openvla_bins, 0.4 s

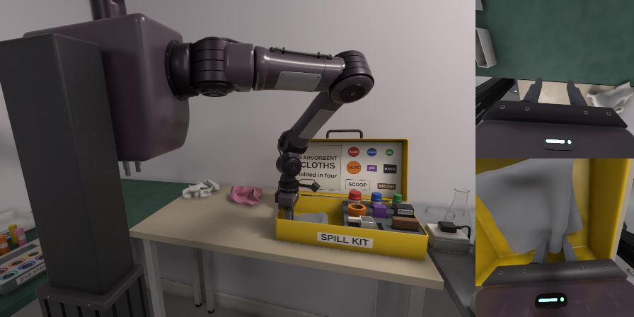R 179 225 878, 6 97 22, -40 23 -89, 27. L -449 54 1092, 6 97 22, 36 -23 90, 50. Base. Camera 450, -5 -97 -22

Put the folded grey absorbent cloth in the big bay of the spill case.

128 128 128 128 128 128 46 128 128 128 128 128 128 116 128 128 128
